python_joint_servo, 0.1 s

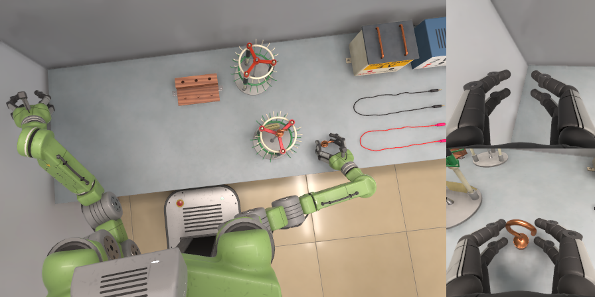R joints 80 14 25 47 92 -117 30, 355 -599 32, 75 27 -60, 34 -94 0, 48, tips 18 -32 147, 18 32 147, -18 32 147, -18 -32 147. L joints 20 -18 85 76 26 -111 105, 561 414 388, 67 42 -61, 22 -90 -38, 34, tips 18 25 147, 18 -25 147, -18 -26 146, -18 27 146. Torso joints 726. Base. Camera 235 -180 1345, 11 1 -99, -11 -99 -2
right.servo_j([1.392, 0.244, 0.436, 0.819, 1.601, -2.043, 0.524])
right.gripper.move(0.048)
right.move_thumb(0.018, -0.032, 0.147)
right.move_index(0.018, 0.032, 0.147)
right.move_middle(-0.018, 0.032, 0.147)
right.move_ring(-0.018, -0.032, 0.147)
left.servo_j([0.343, -0.312, 1.486, 1.320, 0.454, -1.936, 1.828])
left.gripper.move(0.034)
left.move_thumb(0.018, 0.025, 0.147)
left.move_index(0.018, -0.025, 0.147)
left.move_middle(-0.018, -0.026, 0.146)
left.move_ring(-0.018, 0.027, 0.146)
torso.move(0.726)
base.move(0.000, 0.000, 0.000)

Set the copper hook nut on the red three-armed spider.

right.servo_j([1.388, 0.242, 0.434, 0.821, 1.597, -2.033, 0.521])
right.move_ring(-0.018, -0.032, 0.146)
